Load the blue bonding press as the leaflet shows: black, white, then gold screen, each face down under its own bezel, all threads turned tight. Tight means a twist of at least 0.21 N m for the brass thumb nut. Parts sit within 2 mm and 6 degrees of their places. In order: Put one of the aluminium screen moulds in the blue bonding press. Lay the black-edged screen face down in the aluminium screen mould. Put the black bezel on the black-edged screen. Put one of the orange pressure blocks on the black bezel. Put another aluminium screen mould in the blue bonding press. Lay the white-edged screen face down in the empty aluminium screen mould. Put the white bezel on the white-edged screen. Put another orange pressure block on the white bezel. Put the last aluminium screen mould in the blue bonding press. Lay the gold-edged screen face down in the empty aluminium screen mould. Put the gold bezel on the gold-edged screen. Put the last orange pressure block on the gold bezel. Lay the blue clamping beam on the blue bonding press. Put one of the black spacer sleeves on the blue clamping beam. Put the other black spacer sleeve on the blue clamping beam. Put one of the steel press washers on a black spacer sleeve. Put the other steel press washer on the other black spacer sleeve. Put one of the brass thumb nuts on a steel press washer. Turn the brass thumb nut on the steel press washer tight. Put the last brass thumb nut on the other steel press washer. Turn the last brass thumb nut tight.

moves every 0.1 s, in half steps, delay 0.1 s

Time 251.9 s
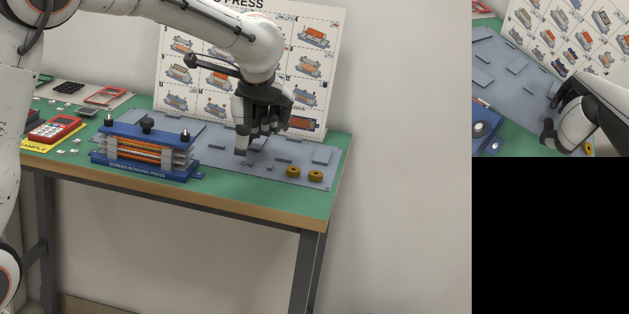C525 R516625518499600499527502596011t524544655i525590657m509561605r486557594l470555584e445528414

R498504500
R498498498
hold
hold
hold
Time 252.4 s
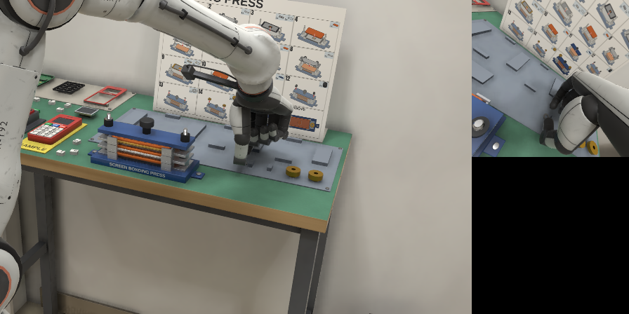C525 R516629518500600499528501596011t524544655i525590657m509561605r486557594l470555584e445528415

hold
R498498498
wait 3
R498506498
R498512498
R500514498
R500510498
